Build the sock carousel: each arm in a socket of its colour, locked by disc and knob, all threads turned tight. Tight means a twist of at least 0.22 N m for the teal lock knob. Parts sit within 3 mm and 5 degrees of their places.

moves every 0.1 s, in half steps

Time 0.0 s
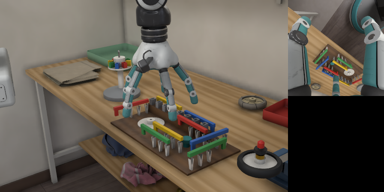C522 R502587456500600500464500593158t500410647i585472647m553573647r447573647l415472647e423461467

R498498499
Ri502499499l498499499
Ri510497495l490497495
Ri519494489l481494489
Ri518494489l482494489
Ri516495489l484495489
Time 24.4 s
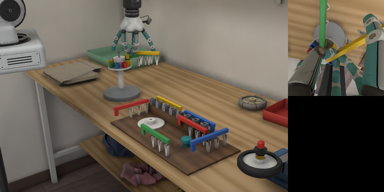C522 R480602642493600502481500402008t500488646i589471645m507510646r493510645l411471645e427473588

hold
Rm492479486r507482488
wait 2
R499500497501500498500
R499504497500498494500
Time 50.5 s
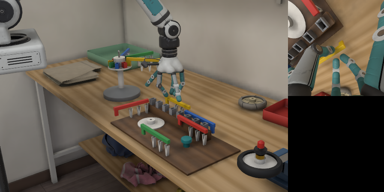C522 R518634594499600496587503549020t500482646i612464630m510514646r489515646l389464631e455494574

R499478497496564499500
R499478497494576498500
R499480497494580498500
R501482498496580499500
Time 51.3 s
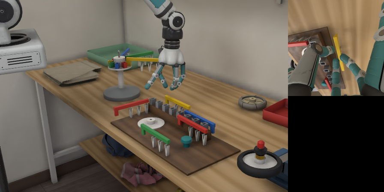C522 R518626593492599493579502439020t500482646i613464629m510514646r489515646l389464631e454492573

R499484496495582503500
R500484494497580503500
R500484494499576504500
R500490494499572504500
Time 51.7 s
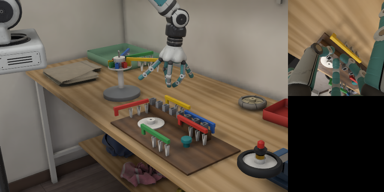C522 R518623593486599497531502405020t500482646i613464629m510514646r489515646l389464631e455492571

R500500494499568504500
R500508494498568506500
R500512494500574506500
R499514496501578504500
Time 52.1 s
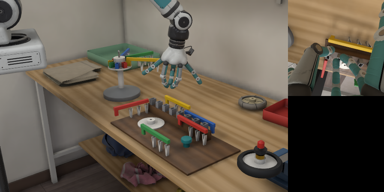C522 R518625592483598505477501403020t500482646i613464629m510514646r489515646l389464631e457494569

R499516496501580504500
R497516497503576505500
R497516497503568503500
R499516497501554503500
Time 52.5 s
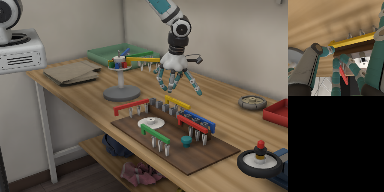C522 R518628592485598515428500430020t500482646i613464629m510514646r489515646l389464631e458494566

R499514497502536501500
R499510497502520501500
R499504497
hold
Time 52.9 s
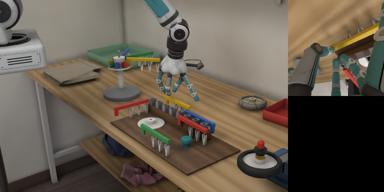C522 R518631592487597519417500445020t500482646i613464629m510514646r489515646l389464631e459495565

hold
hold
R498506499
R498518499
R499524497
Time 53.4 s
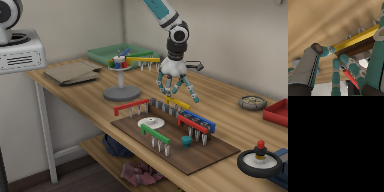C522 R518633592487597519417500444020t500482646i613464629m510514646r489515646l389464631e459496565

R499524497
R497520497
R498512499501500498500
R498506499
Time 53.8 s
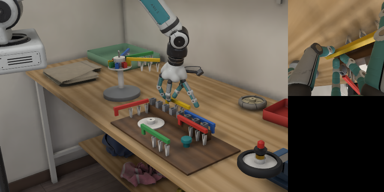C522 R518638592488597519417500444020t500482646i613464629m510514646r489515646l389464631e461499565

hold
hold
hold
R499500497t500503500m498498500r501498500l498500498
Rt500505500m497497500r502496500
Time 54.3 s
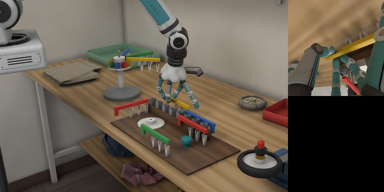C522 R518638592488597519417500444018t500483646i613464629m510514646r490514646l389464631e461500565

R499500497m497496500
R498500499t500505500m497496500r503496500
R498502499t500499500m499498500r503496500
Rt500501499r501499499
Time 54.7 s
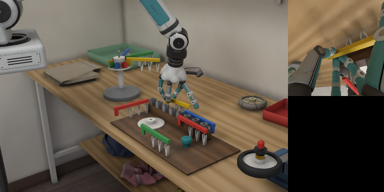C522 R518639592488597519417500444012t500485647i613464629m508511647r492511647l390465632e461500565

R501500498t500510494i497501503m495492495r505493495l499499499
Rt500520488i494501505m491486490r508488491l502500501
R497486497t500525483i494502505m488482486r511484487l505501504
R492468498500498500500t500523484i494502505l507502506
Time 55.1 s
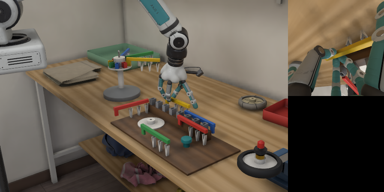C522 R518637592488597519417500444008t500488646i607465634m506510646r493510645l393465634e461499565

R479442493500490500500i494502505m489482486r510484487l506502505
R461420492500476500500i494502505r510484488l506502505
R439410489500456500500i494502504
R421412489500436500500i494502504l503501502
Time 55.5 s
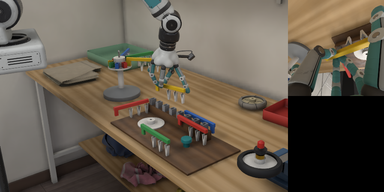C522 R508620590484598515433501426008t500488646i601467639m506510646r493510645l399467639e453486564

R416424494500424500500i493502504
R418438501499418502500i493502504
R423450505499416502500i493502504r509484489l502501501
R428456508499416502500i494502503l503501502
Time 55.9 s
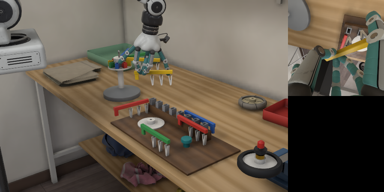C522 R491608590479598503488501401008t500488646i593470643m506510646r493510645l401468641e439473566

R432460514499418502500
R436464517499418502500i497501501m490481486r509483488l504501502
R439468520500418500500l502501501
R442470523500418500500
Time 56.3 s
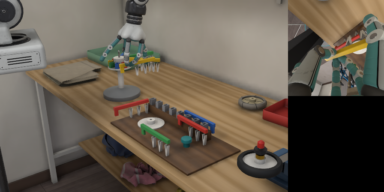C522 R477600594481598490549500413008t500488646i589471645m506510646r493510645l405469643e428465569

R445472528499418502500l502501501
R446474531499418502500
R449476534500420500500
R452478537500420500500m491481486l503501501
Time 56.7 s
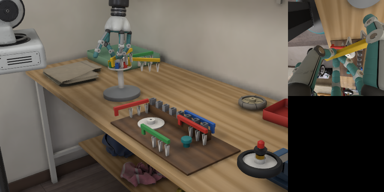C522 R466595601491597480591500458008t500488646i589471645m506510646r493510645l407470643e416461571

R455480540499418502500
R458482545501418503500
R461484548502420501500r508483488l502501501
R463486551500420500500
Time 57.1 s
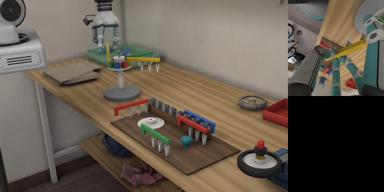C522 R457592612504597478598500519008t500488646i589471645m506510646r493510645l410471645e407458573

R466488554500418500500
R470490560502418501500
R475494563501418503500
R477498570500418500500
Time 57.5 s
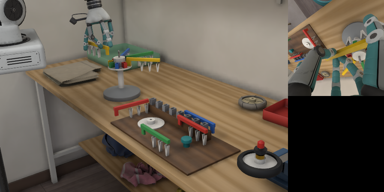C522 R452590626516597484568501573008t500488646i589471645m506510646r493510645l411471645e402457575

R482508580500420500500
R487518586502422501500
R493534580502440501500
R497546566502462501500
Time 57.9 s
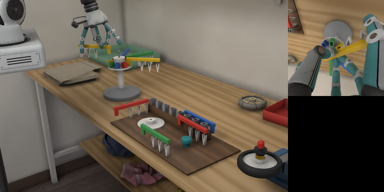C522 R449596644522597494524501597008t500488646i589471645m506510646r493510645l411471645e402461584

R502544540502482501500
R502534513
R500516500m492480486r507483489
hold
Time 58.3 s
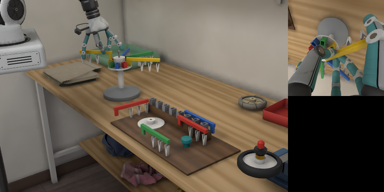C522 R450602648522597495519500598008t500488646i589471645m506510646r493510645l411471645e405465591

R499498497500500500500
hold
R499500497
R497502495499500496500
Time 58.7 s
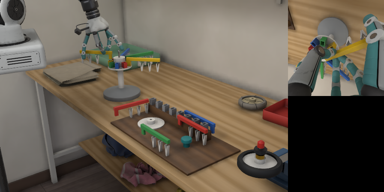C522 R450603648522597495519501598008t500488646i589471645m507510646r493510645l411471645e405465591

R498506493498498493500
R497508495
R497508497498500499500
R499508497
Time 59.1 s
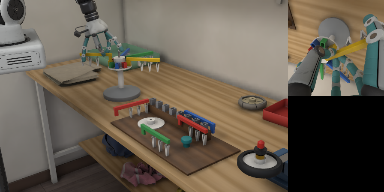C522 R449605648525597494518502598008t500488646i589471645m507510646r493510645l411471645e405466592

R499508497
R499510497
R499510497
R499510497
